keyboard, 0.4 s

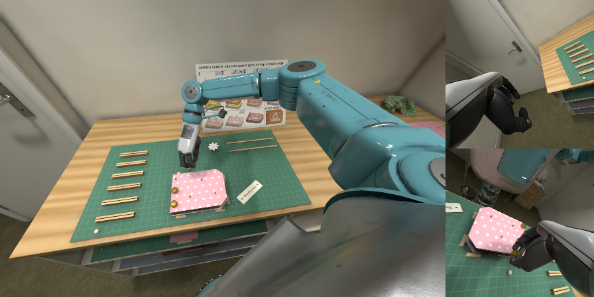R -102 432 342, 0 100 0, -35 0 -93, 12, tips 16 33 124, 24 61 125, 6 60 125. L -504 163 -102, 0 100 0, 60 0 -80, 13, tips 17 -27 107, 17 -67 108, 6 -44 74. Base. Head -37 47. Camera 518, 0 73 68, 100 0 0

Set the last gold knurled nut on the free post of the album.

R> a36 f2 s27 q31 x12 L> x1
